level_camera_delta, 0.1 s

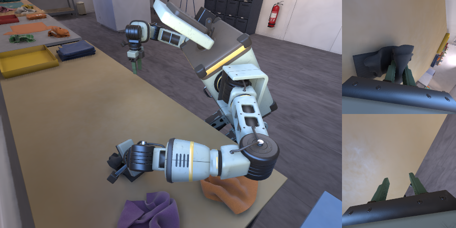R -194 492 1054, -1 100 0, 29 1 96, 54. L -177 571 474, -47 67 57, -43 -74 51, 18. Base. Camera 626, 0 61 79, 100 0 0

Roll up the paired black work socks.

R500500500 L502503497511500509498 B500500500
